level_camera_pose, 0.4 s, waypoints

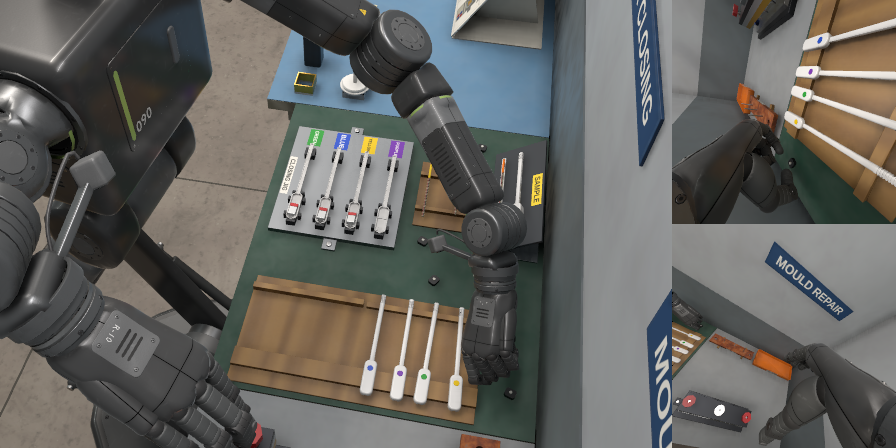R -132 609 271, 0 100 0, 93 0 -36, 96, tips 15 -12 123, 21 106 124, 4 106 125, -13 107 122, -28 104 102. L 243 1068 535, 45 87 -21, 52 -7 85, 13, tips 17 -27 106, 17 -67 107, 7 -44 74, -10 -40 66, -21 -39 59. Base. Camera 1102, 0 80 60, 100 0 0
R467652318500600500593500464096t500500500i500500500m500500500r500500500l500500500 L561767384545587479552493585013t500500500i500500500m500500500r500500500l500500500 B500500500

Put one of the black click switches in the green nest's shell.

L567772376553582479537500593013i501501501m500500499r500500499l500500499 B499500500
